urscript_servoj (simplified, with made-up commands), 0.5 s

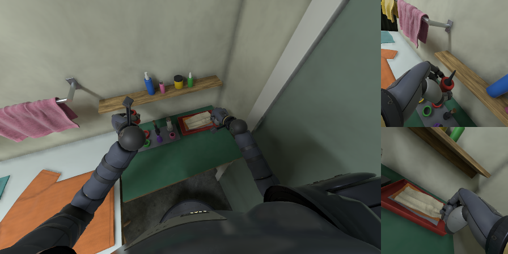R joints 0 18 -2 109 19 -46 5, 559 -250 77, 40 10 -91, 91 6 41, 0, tips 21 44 80, 18 48 124, 6 44 74, -10 40 66, -23 39 59. L joints 24 21 -43 126 -26 -101 124, 543 148 233, 78 -26 -57, -32 -95 0, 21, tips 15 -22 124, 15 -72 125, 7 -44 63, -10 -42 56, -22 -41 51. Torso joints 730. Base. Camera 121 -17 652, 58 -14 -81, -23 -97 0
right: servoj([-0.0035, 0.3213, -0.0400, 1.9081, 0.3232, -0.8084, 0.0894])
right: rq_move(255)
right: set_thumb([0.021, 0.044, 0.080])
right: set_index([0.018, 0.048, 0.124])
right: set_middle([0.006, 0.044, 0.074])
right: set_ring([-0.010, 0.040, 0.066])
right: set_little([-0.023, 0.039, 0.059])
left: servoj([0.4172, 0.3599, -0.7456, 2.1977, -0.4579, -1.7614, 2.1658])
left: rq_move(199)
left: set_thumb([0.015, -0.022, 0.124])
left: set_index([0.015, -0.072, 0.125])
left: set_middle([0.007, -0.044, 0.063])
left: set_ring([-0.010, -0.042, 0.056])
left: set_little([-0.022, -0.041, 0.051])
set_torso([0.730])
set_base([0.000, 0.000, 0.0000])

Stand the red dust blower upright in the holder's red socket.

right: servoj([-0.0028, 0.3209, -0.0400, 1.9087, 0.3228, -0.8100, 0.0897])
right: set_thumb([0.022, 0.044, 0.081])
right: set_index([0.018, 0.047, 0.124])
right: set_middle([0.006, 0.044, 0.075])
right: set_ring([-0.010, 0.040, 0.067])
right: set_little([-0.023, 0.039, 0.060])
left: servoj([0.3176, 0.3766, -0.7933, 2.0402, -0.5459, -1.6043, 2.3329])
left: rq_move(240)
left: set_thumb([0.016, -0.031, 0.123])
left: set_index([0.017, -0.062, 0.123])
left: set_little([-0.021, -0.041, 0.051])
set_base([0.000, 0.000, -0.0003])
